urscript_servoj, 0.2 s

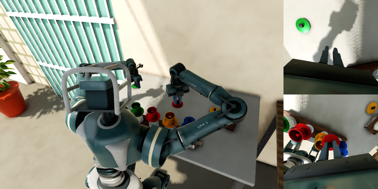R joints 126 49 -101 117 -62 95 29, 365 -187 251, 1 -1 -100, 61 -79 1, 14. L joints 107 35 -112 86 -77 73 21, 544 181 117, 11 -5 -99, -44 -90 0, 15. Torso joints 326. Base. Camera -304 -409 964, 61 41 -67, 45 -88 -13
servoj([2.1947, 0.8624, -1.7588, 2.0408, -1.0905, 1.6547, 0.4999]) # right
rq_move(222) # right
servoj([1.8708, 0.6152, -1.9535, 1.4955, -1.3486, 1.2784, 0.3649]) # left
rq_move(219) # left
set_torso([0.326])
set_base([0.000, 0.000, 0.0000])

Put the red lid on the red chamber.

servoj([2.2132, 0.7171, -1.7486, 2.0600, -1.0332, 1.5717, 0.6672]) # right
rq_move(234) # right
servoj([1.7994, 0.6133, -1.9610, 1.3248, -1.3583, 1.2398, 0.2312]) # left
set_base([0.000, 0.000, -0.0001])
